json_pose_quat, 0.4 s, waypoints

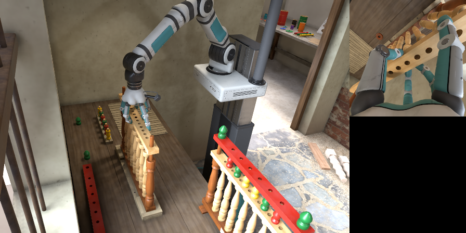R 609 246 347, -1 0 -100, 100 0 -1, 38, tips 0 -29 146, 92 -33 143, 14 22 146, -14 22 145, -91 -32 144. Base. Camera 890 1251 1004, -36 -77 -52, -92 38 7
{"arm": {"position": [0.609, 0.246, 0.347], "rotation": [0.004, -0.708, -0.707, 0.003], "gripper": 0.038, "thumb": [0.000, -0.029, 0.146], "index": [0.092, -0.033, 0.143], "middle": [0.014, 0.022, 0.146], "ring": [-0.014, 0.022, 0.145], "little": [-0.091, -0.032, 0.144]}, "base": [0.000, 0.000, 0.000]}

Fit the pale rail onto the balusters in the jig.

{"arm": {"position": [0.609, 0.246, 0.317], "rotation": [0.003, -0.708, -0.707, 0.002], "gripper": 0.023, "thumb": [0.000, 0.005, 0.125], "index": [0.090, -0.030, 0.145], "middle": [0.019, -0.008, 0.132], "ring": [-0.020, -0.006, 0.133], "little": [-0.090, -0.030, 0.145]}}
